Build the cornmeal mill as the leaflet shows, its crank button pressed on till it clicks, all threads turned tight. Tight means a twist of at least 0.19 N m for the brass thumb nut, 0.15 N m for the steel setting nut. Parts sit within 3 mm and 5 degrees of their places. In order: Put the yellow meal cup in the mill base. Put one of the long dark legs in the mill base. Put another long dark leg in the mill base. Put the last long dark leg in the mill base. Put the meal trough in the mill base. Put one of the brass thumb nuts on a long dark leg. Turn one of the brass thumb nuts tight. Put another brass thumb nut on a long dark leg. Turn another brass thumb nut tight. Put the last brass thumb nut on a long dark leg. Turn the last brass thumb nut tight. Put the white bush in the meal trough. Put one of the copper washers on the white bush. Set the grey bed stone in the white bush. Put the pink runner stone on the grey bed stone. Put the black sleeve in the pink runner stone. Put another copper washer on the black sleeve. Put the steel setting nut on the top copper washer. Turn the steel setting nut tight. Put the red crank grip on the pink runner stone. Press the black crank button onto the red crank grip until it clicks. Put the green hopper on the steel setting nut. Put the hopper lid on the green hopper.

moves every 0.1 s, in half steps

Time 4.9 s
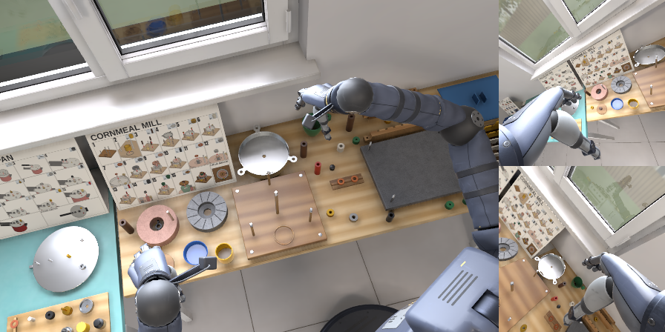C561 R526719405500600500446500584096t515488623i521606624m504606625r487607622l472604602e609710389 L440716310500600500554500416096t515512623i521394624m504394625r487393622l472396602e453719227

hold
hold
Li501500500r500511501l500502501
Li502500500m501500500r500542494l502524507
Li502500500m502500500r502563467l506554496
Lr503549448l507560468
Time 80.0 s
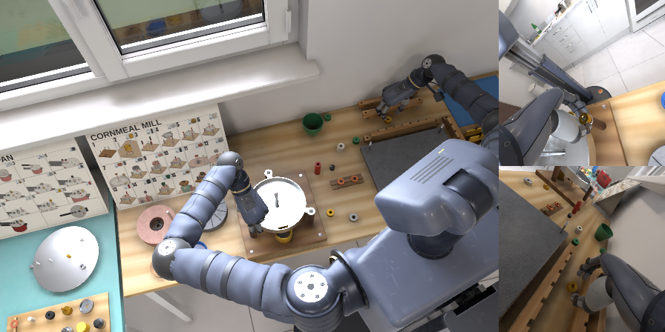C561 R603811470500600500402500478036t515522624i524573625m507572625r490540566l478539559e651743408 L479792365501600500460500592016t517469624i524438625m505439625r490457556l478458551e441724321

L499500502500572503500t501473489i498514495m500513494
L499500502502548501500t500486496i499508498m500507498e509482529
L497500500500520500500t500501500i499500500m500501500
Lt500502500i499499500m500499500
L497502500500500500500t500503500i500498500m500498500
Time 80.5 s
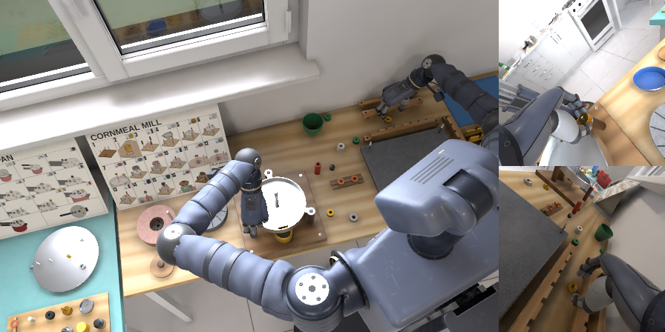C561 R603811470500600500402500478036t515522624i524573625m507572625r490540566l478539559e651743408 L479792365500600500496500600019t517471624i524436625m505437625r490457556l478458551e443721328

L499502502t500503500i500497500m500497500
Lt500507500i500493500m500493500r500501502l500501502
Lt499506500m500492499r500500504l500501504
Lm501494500r500501504l500501503
Lt499501500m501498500r500503504l501501505
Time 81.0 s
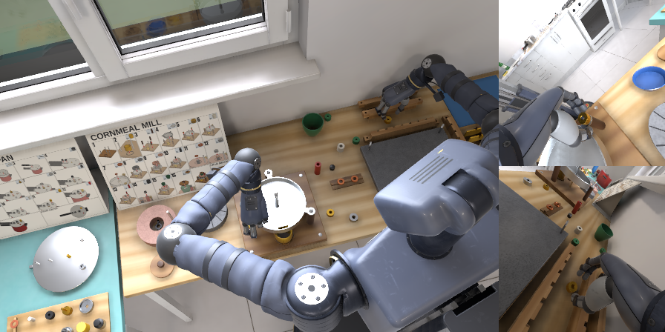C561 R603811470500600500402500478036t515522624i524573625m507572625r490540566l478539559e651743408 L479792365500600500496500600034t516478624i524429625m506428625r490457560l478460554e443721328

Lt499500500r500503504
L500500500500486500500m500501500r500501504l501501504
L500500500500460500500r500499503l500500502
L500500497500432500500r500500502l500500501
L500500497500410500500r500500502e480504449
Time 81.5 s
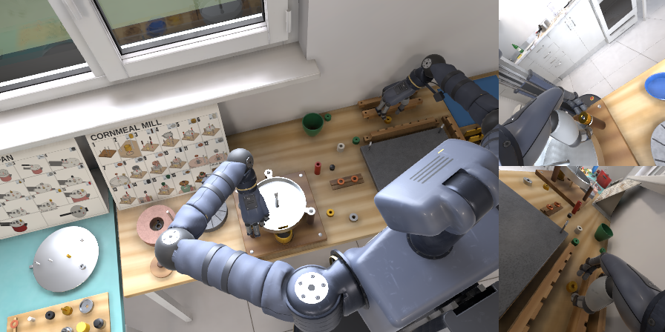C561 R603811470500600500402500478036t515522624i524573625m507572625r490540566l478539559e651743408 L479792365500600500468500595034t515478624i524429625m506429625r490460565l479461559e441722324

L497500498500398500500
L498498499500394500500
L500500497501394498500e478496415
L500500497501394498500
L500500497502394501500
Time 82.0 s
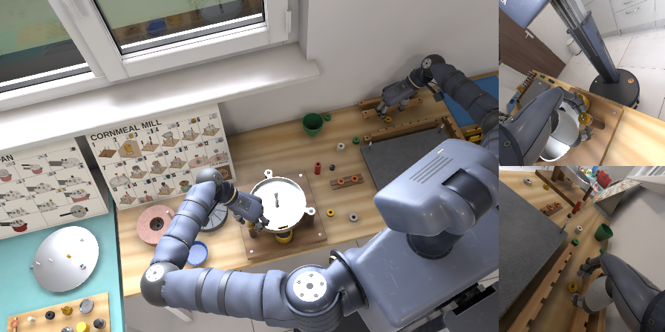C561 R603811470500600500402500478036t515522624i524573625m507572625r490540566l478539559e651743408 L479792365500600499403500525034t515478624i524429625m506429625r490460566l479461559e436722303

L501498498502394501500e491480404
L501498498503398500500
L501500498501404498500
L502500497501412498500
L501500498503424500500
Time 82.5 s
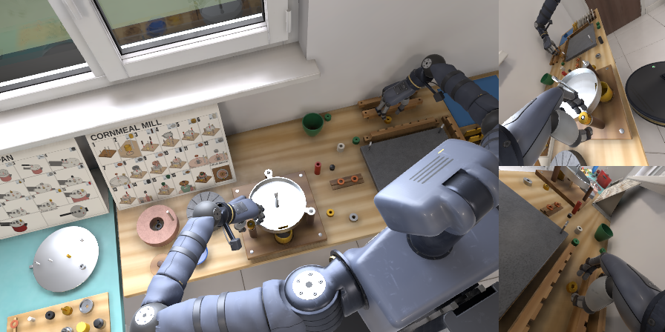C561 R603811470500600500402500478036t515522624i524573625m507572625r490540566l478539559e651743408 L478792365500600499422499438034t515478624i524429625m506429625r490460566l479461559e435717282

L503500500502432501500
L504498498500436500500
L504498498501436498500e507512473
L503500500500434500500e508528476
L500500500500432500500e509536487
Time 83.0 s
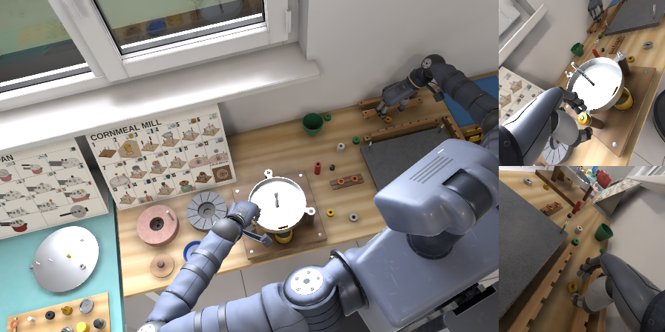C561 R603811470500600500402500478036t515522624i524573625m507572625r490540566l478539559e651743408 L479792364500600499473499404034t515478624i524429625m506429625r490460566l479461559e437719274

L499500502502424501500e511548498
L500500503502410501500
L500498503502408501500t500492500i500509500m500508500
L500498503500422503500t500497500i500502500m500502500
L500500500499448502500t501483496i499509498m500508497r500500498l500500499
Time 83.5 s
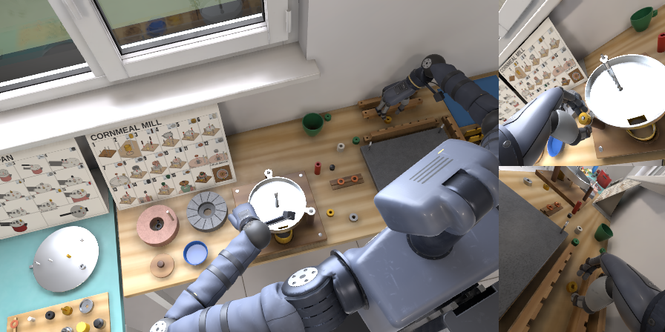C561 R603810470500600500402500478036t515522624i524573625m507572625r490540566l478539559e651743408 L479792365500600501547500412025t515473624i524434626m506433625r490460566l479461559e440734279

Lt500497500i500506500m500505500r500500499l500500501
L500502500499498502500t499504501i500504500m500503501r500500501l500500501
L500500500499506502500t500493498i499503499m500502499r499500500l501500500
L500502500498520499500t502476491i498510496m499509495r500500497l501500497
L500502500498542499500t505462482i497517492m499516491
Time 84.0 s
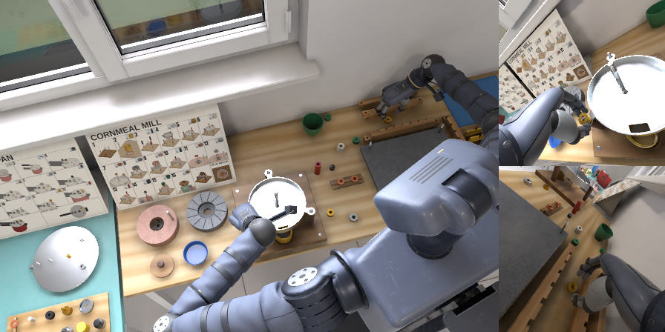C561 R603811470500600500402500478036t515522624i524573625m507572625r490540566l478539559e651743408 L479792365500600500550500413017t515469623i523437625m506437624r490460565l479461559e440735280

L498500499500562500500i498518492r500500497
L498500499500578500500t504463482i497520492m500517492r500500497l501500498
L498500499500584500500l501500498
L498500499501578498500r500500497l500500498
L500500500501570498500r500500497l500500498
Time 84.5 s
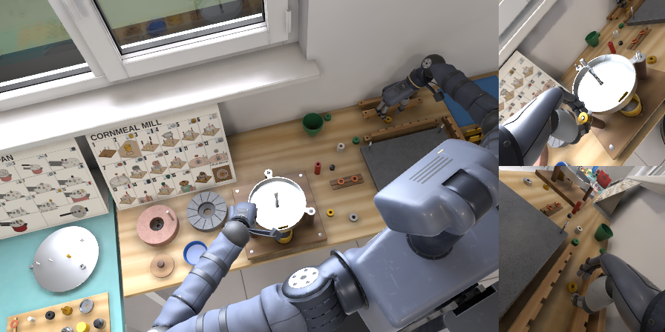C561 R603811470500600500402500478036t515522624i524573625m507572625r490540566l478539559e651743408 L479792364500600499484499401016t515468623i523437625m506437624r490460560l479461555e438723272

L500500500500566500500
L499500502500566500500m499518492r500499498l500499498
L499500502501568498500
L499500502501570498500
L499500502500578500500i498520492r500499499l500499499e495512548
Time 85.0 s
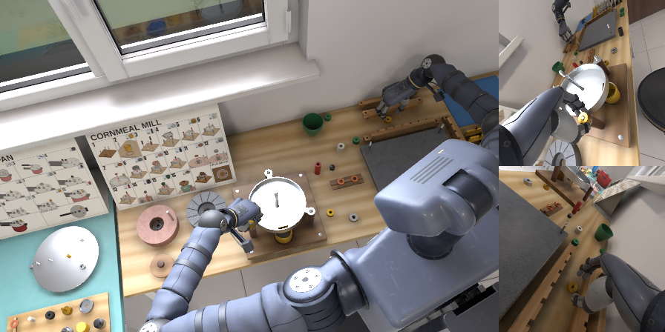C561 R603810470500600500402500478036t515522624i524573625m507572625r490540566l478539559e651743408 L479792364500600500428500430016t515468623i523437625m506437624r490459558l479460552e436722277

L499500502499588502500
L499500502497598500500
L500500503498604499500t504464482r499499499l500499499
L500500503500606500500
L502500501499606502500t504465483i497518493m499517492r499499499e512516595
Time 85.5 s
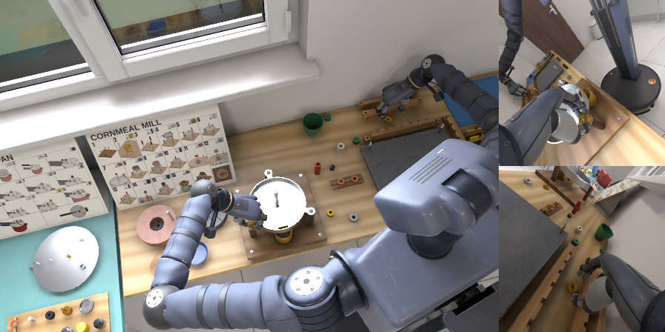C561 R603811470500600500402500478036t515522624i524573625m507572625r490540566l478539559e651743408 L479792365501600501401501514015t515468623i524438625m506437624r490458556l478458551e437729297

L502500501499606502500e514502597
L502500501499606502500t503466484m499516492r500499500
L502500501499606502500e520498581
L502500501500606503500t503467485i496517494m500515493e519484576
L503500500500596503500e515464568
